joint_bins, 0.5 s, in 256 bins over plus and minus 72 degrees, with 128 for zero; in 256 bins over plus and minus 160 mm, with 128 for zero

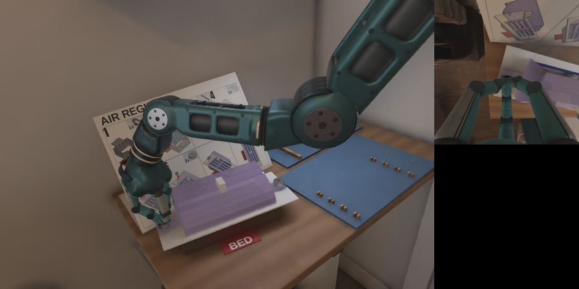R joints -52 24 72 15 -62 154, 366 400 81, 0 -5 -100, -26 -96 5, 0, tips 0 -6 151, 5 3 151, -5 3 151. Torso joints 803. Base. Camera -157 422 525, 83 -27 -49, -37 -92 -12

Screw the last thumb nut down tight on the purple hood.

128 127 133 128 124 129 44 128 116 137 142 135 143 114 136 143 128 128 128 128
